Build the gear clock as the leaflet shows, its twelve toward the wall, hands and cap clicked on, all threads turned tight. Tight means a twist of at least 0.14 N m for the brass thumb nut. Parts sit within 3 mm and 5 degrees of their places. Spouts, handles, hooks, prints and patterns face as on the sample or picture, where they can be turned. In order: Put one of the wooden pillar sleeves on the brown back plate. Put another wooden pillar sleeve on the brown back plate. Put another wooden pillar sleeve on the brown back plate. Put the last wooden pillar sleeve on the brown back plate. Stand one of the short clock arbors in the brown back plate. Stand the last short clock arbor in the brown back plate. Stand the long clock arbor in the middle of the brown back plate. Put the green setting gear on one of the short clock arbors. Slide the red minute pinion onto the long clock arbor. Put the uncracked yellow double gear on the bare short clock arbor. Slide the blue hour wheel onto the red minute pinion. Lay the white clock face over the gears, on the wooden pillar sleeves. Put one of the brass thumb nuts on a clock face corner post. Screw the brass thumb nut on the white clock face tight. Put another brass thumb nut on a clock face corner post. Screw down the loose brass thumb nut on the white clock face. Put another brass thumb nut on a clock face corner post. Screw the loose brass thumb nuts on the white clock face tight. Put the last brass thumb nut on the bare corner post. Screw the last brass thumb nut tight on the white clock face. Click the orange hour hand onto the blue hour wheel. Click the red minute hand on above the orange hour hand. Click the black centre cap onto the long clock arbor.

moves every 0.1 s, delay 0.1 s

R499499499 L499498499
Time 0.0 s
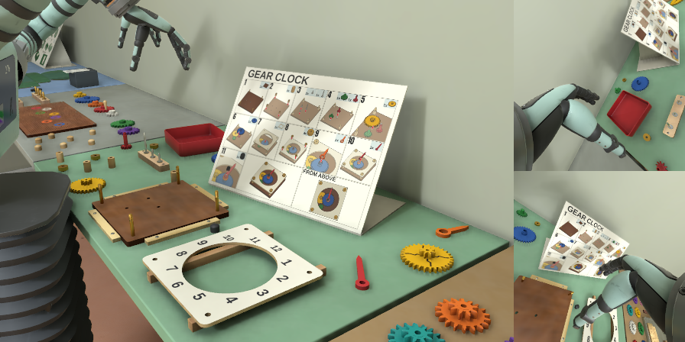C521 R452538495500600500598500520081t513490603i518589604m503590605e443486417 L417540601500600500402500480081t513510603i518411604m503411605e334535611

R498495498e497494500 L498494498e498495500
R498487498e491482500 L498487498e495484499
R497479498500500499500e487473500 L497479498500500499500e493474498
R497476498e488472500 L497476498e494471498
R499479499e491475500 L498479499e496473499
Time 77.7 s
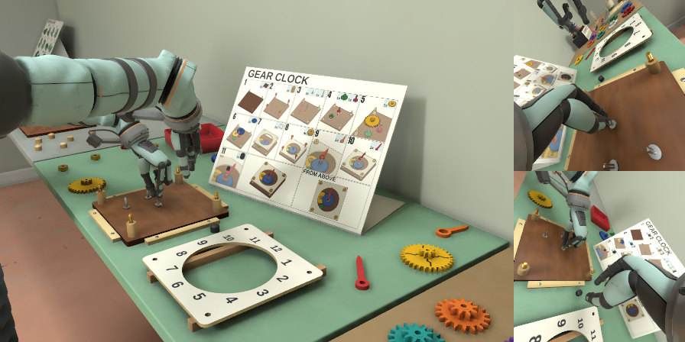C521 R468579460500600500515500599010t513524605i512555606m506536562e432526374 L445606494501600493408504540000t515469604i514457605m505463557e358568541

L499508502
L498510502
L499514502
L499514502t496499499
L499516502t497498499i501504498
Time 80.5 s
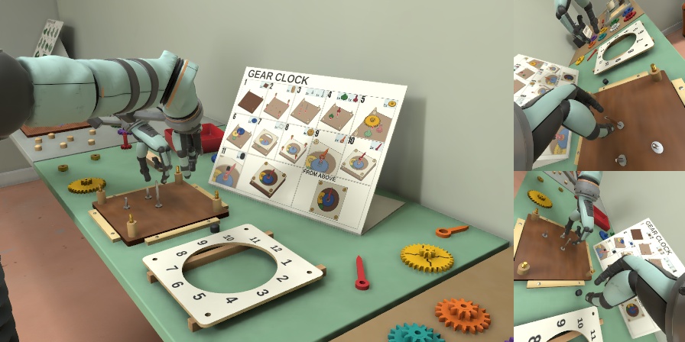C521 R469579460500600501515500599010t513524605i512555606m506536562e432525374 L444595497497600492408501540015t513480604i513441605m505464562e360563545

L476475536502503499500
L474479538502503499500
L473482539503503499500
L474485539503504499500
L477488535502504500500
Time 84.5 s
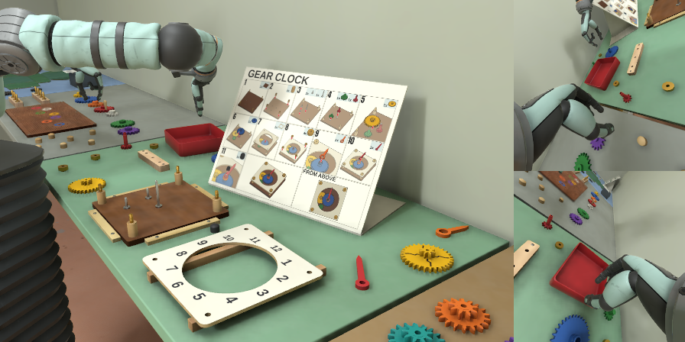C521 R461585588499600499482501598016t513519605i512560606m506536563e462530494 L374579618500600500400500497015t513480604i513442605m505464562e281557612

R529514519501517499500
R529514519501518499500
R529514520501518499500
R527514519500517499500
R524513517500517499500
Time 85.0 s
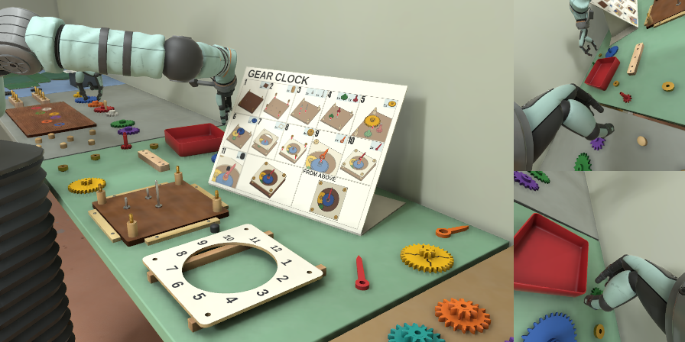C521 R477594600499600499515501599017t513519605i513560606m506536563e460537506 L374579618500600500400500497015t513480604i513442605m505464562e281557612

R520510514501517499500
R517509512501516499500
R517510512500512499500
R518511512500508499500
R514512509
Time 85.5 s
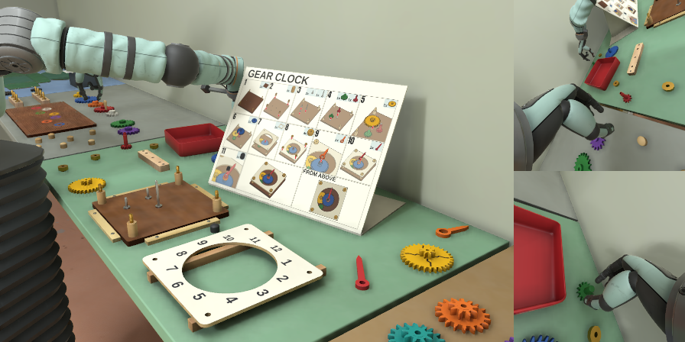C521 R488601607499600500539501592017t513519605i513560606m506536563e455542518 L374579618500600500400500497015t513480604i513442605m505464562e281557612

R509511506
R504505503
hold
hold
R498498499
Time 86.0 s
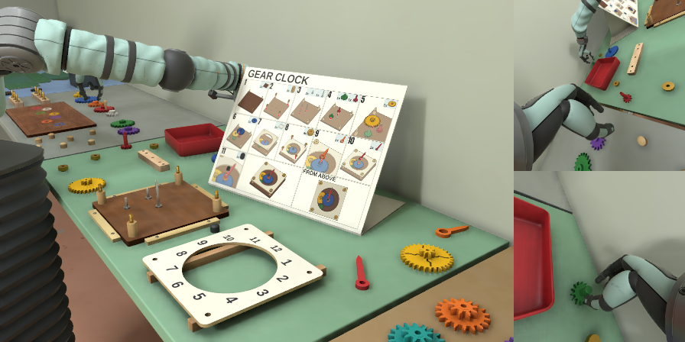C521 R491605609500600500539500592017t513519605i513560606m506536563e453545522 L374579618500600500400500497015t513480604i513442605m505464562e281557612

hold
hold
hold
R498497500
hold
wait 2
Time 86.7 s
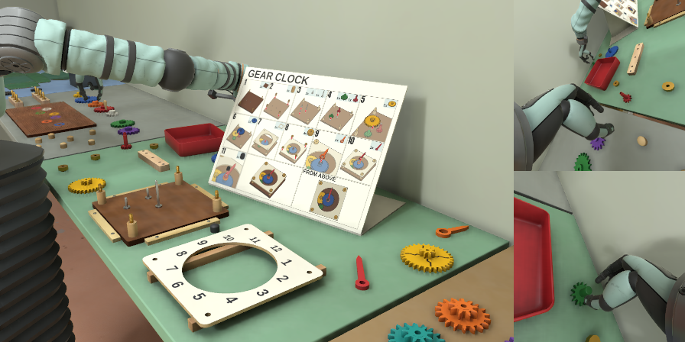C521 R491605610500600500539500592017t513519605i513560606m506536563e453544522 L374579618500600500400500497015t513480604i513442605m505464562e281557612

R499503499t500506500i500494500
R499508499500501500500
R498510499t500506500i500493500
R498509499t500505500i501493500
R499504499t500504500i501493500
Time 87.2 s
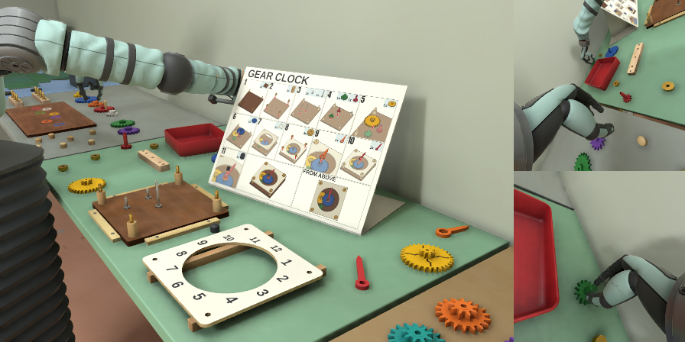C521 R491610610500600500540500592006t513525605i513552606m506536563e452547524 L374579618500600500400500497015t513480604i513442605m505464562e281557612

Rt500505500i501493500
Rt500502499i501496499
Rt500507498i501493497m500500498
Ri501493496m500500497
Rt501510497i501491497
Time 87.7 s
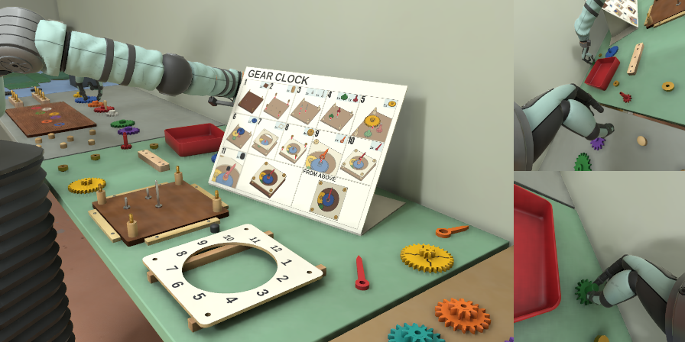C521 R491610610500600500540500592004t513526605i513549606m506536562e451547524 L374579618500600500400500497015t513480604i513442605m505464562e281557612

Ri501492498m500500497
Rt501509498m500500497
hold
R498498499t501508498m500500497
hold
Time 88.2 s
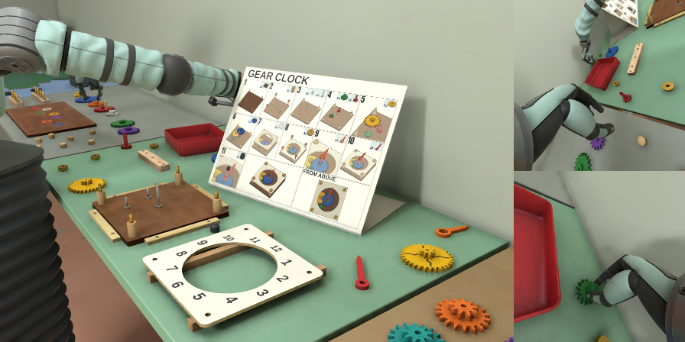C521 R491610610500600500540500592003t513527605i513549606m506537557e451547524 L374579618500600500400500497015t513480604i513442605m505464562e281557612

hold
R496484498m500501498
R493469498
R484461495e512477482
R473459492
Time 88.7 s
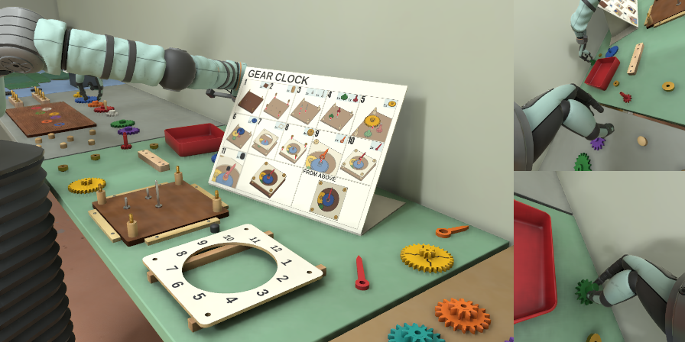C521 R489602609500600500540500592004t513527605i513549606m506538554e454544521 L374579618500600500400500497015t513480604i513442605m505464562e281557612

R464464488500499500500
R457470487500498500500
R454476487
R454480487500498501500
R457484488
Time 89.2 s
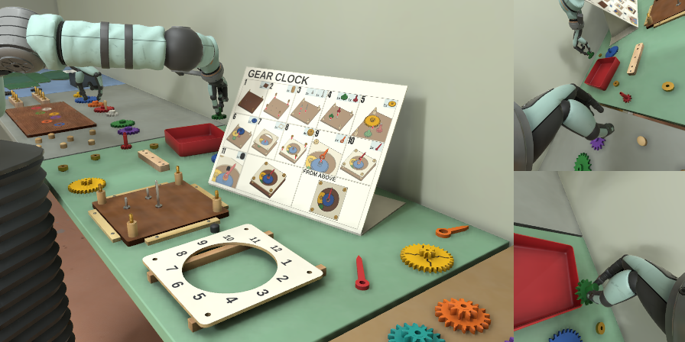C521 R465585602501600501538499593004t513527605i513549606m506538554e461531506 L374579618500600500400500497015t513480604i513442605m505464562e281557612

R463488489
R472494492499499501500
R481499495
R490500497
hold
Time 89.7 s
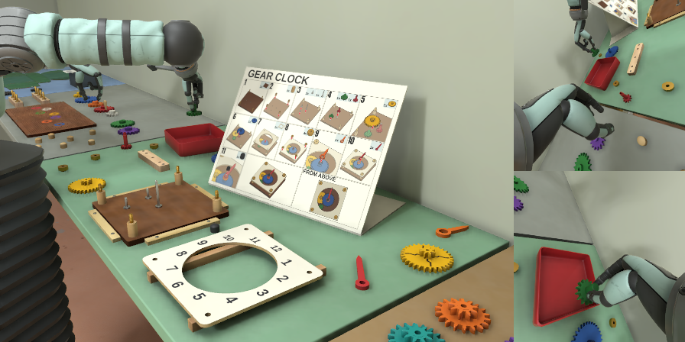C521 R452582598500600500537500593004t513527605i513549606m506538554e461529504 L374579618500600500400500497015t513480604i513442605m505464562e281557612

R498499499
hold
R498498500
R498498501
R497498502 B500500498
R496498504500499500500 B500500495
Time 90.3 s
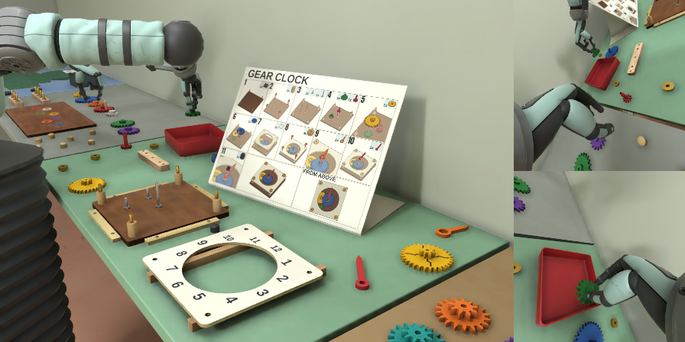C521 R452583598500600500537500593004t513527605i513549606m506538554e461529504 L374579618500600500400500497015t513480604i513442605m505464562e281557612

R495498506500498500500 B499499494
R494499507 B499499493
R493498508501498499500 B499499491
R491498510 B499499489
R490498512500498500500 B499499488
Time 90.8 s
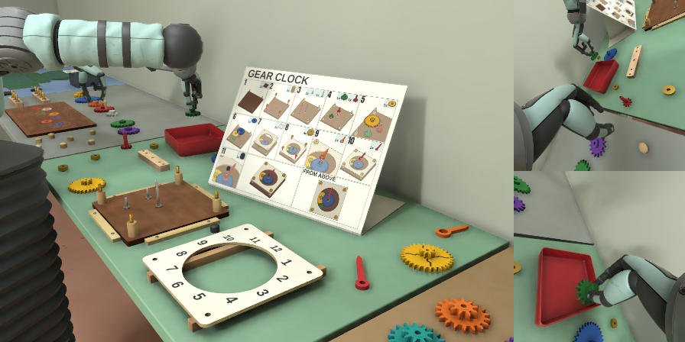C521 R452582598500600500537500593004t513527605i513549606m506538554e461530504 L377579616500600500400500500015t513480604i513442605m505464562e284557613

R490498514500497500500 B499498487
R489499515500496500500 B499498485
R488499515500496500500 B498498484
R487498516500497500500 B498498483
R485498517501497500500 B498498481
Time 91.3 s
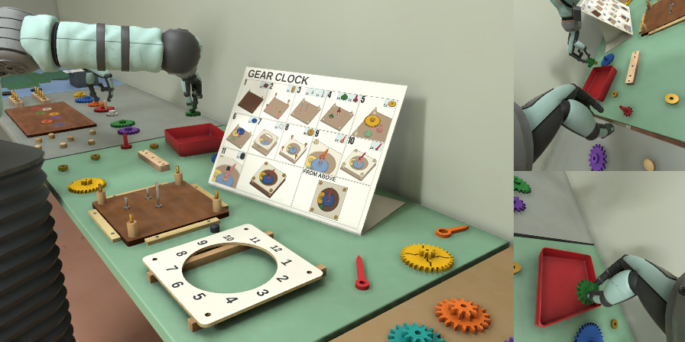C521 R452583598500600500536500593004t513527605i513549606m506538554e459533503 L385579611500600500400500507015t513480604i513442605m505464562e292557614

R485498519501496500500 B498498480
R485498521500496500500 B498498480
R484498521500496500500 B498498479
R483498522501495500500 B498498478
R483498522501495499500 B498498478
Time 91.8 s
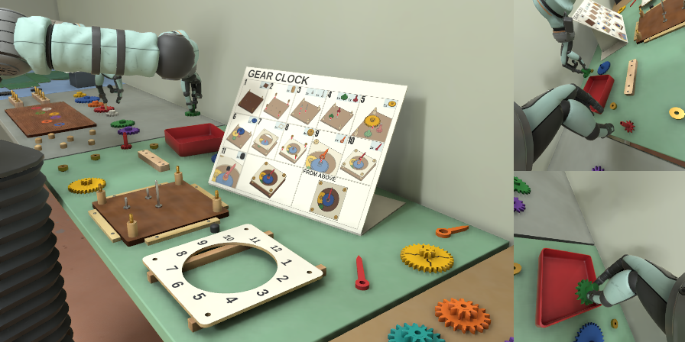C521 R452583598500600500536500593004t513527605i513549606m506538554e456535503 L394579605500600500401500515015t513480604i513442605m505464562e302557615

R483498522500495499500 B498498477
R482498523500495500500 B498497476
R482499523500496500500 B498497476
R483498523501496500500 B498498477
R482498523501495500500e490499524 B498498477
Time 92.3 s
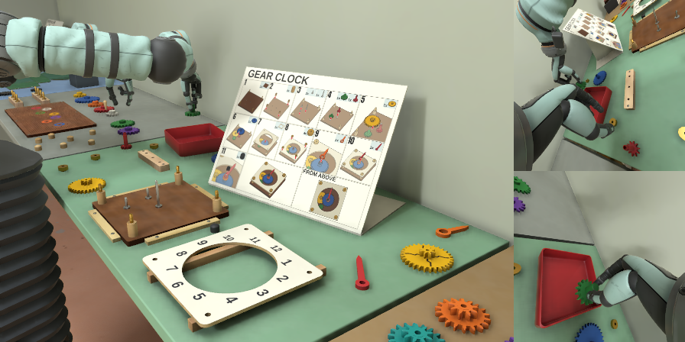C521 R452583598500600500536500593004t513527605i513549606m506538554e451537502 L403579596500600500403500524015t513480604i513442605m505464562e312557615

R481498523500495500500 B498497476
R482498522500495500500 B498497476
R483498522501495500500 B497498477
R484499522501496500500 B497498478
R483498521500496499500 B498498478
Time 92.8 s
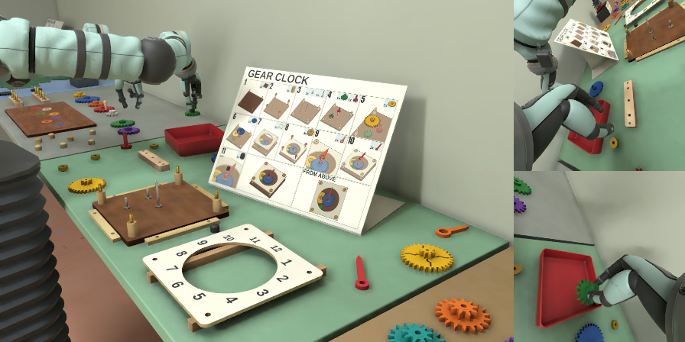C521 R452583598500600500536500593004t513527605i513549606m506538554e445537502 L412579587500600500405500532015t513480604i513442605m505464562e323557614

R483498520500496499500 B498498479
R485499520500496500500 B498497479
R486498519501496500500 B498497480
R487498517501496500500 B499498482
R487498516500496500500 B499499483
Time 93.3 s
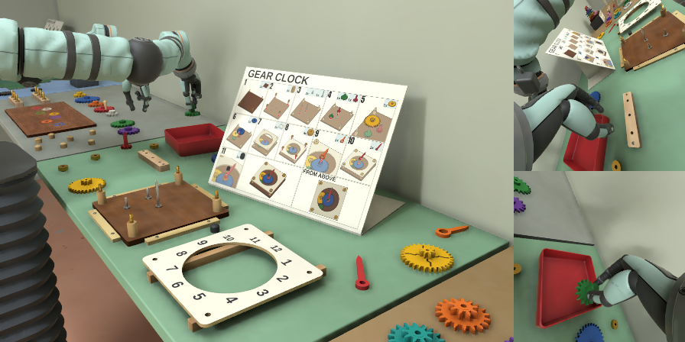C521 R452583598500600500536500593004t513527605i513549606m506538554e439537502 L419579579500600500408500540015t513480604i513442605m505464562e332557613

R487498516500497500500 B498499484
R488498514501497499500 B498498485
R489498512501497499500 B499498486
R491498510500498500500t502508498 B499499488
R493498509500498500500 B499499489
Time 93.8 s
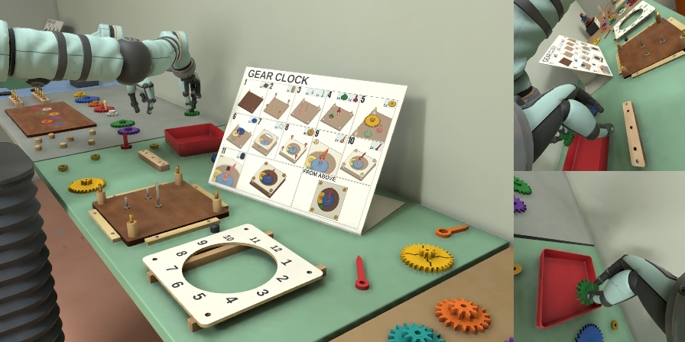C521 R452583598500600500536500593004t513527605i513549606m506538554e434536503 L423579572500600500411500545015t513480604i513442605m505464562e339557611

R493498509 B499499491
R493498507500499500500 B499499492
R495498504500499500500 B500499494
R496498502 B500500496
R498499501500499500500 B500500497
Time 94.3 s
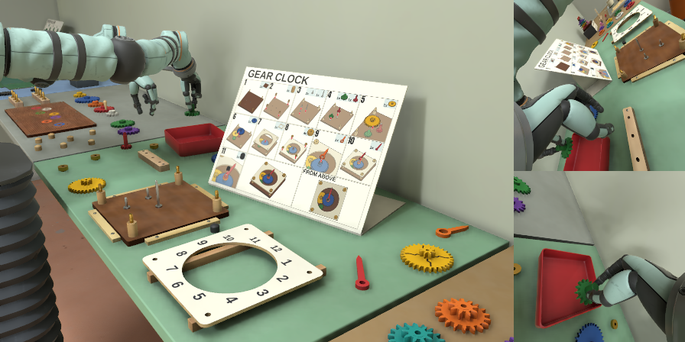C521 R452582598500600500537500593004t514527605i513549606m506538554e431536504 L425579569500600500412500547015t513480604i513442605m505464562e342557610

hold
hold
hold
L489497505
L478496512
L469495517
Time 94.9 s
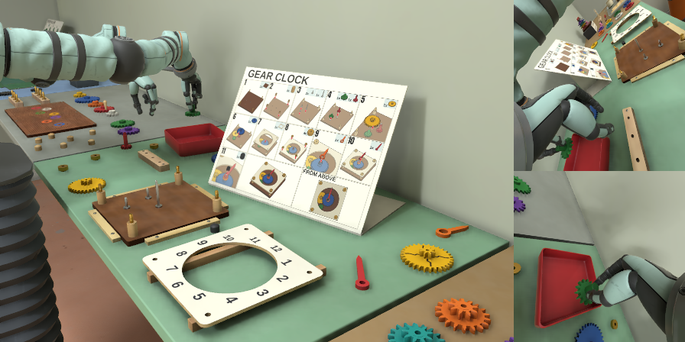C521 R452583598500600500536500593004t514527605i513549606m506538554e430536504 L422579571500600500412500547015t513480604i513442605m505464562e338557613

L464494520
L466496519
R499499496 L472498516
R497500486 L480501511
R494502473 L487504506e487505501
